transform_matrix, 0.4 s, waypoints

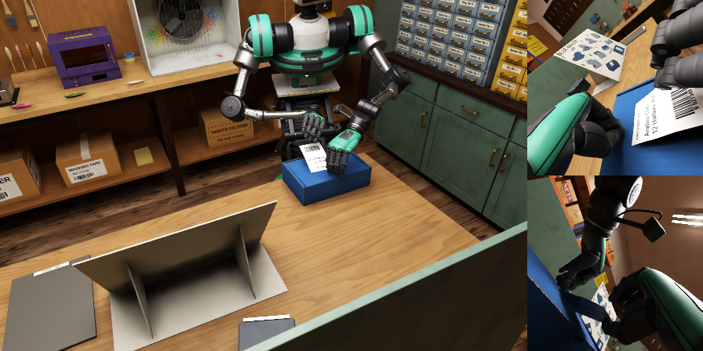R 533 -98 929, 80 -46 -39, 51 18 84, 27, tips 16 25 124, 21 67 126, 4 67 126, -12 68 122, -27 70 109. L 646 -58 887, 18 -22 -96, -57 77 -28, 0, tips 13 -50 120, 21 -51 126, 3 -49 123, -13 -51 122, -28 -53 109. Base. Camera 1606 -360 1584, -81 7 -58, 13 99 -6
right matrix: 0.321 0.511 0.798 0.533 0.867 0.180 -0.464 -0.098 -0.380 0.841 -0.385 0.929; gripper: 0.027; thumb: 0.016 0.025 0.124; index: 0.021 0.067 0.126; middle: 0.004 0.067 0.126; ring: -0.012 0.068 0.122; little: -0.027 0.070 0.109
left matrix: -0.805 -0.567 0.177 0.646 -0.594 0.773 -0.222 -0.058 -0.011 -0.284 -0.959 0.887; gripper: 0.000; thumb: 0.013 -0.050 0.120; index: 0.021 -0.051 0.126; middle: 0.003 -0.049 0.123; ring: -0.013 -0.051 0.122; little: -0.028 -0.053 0.109
base: 0.000 0.000 0.000

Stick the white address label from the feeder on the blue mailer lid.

right matrix: 0.320 0.512 0.797 0.539 0.867 0.180 -0.464 -0.096 -0.381 0.840 -0.387 0.924; gripper: 0.028; thumb: 0.015 0.024 0.124; middle: 0.004 0.067 0.125
left matrix: -0.802 -0.573 0.166 0.651 -0.597 0.774 -0.210 -0.049 -0.008 -0.268 -0.964 0.912; thumb: 0.018 -0.068 0.110; index: 0.020 -0.035 0.118; middle: 0.004 -0.043 0.121
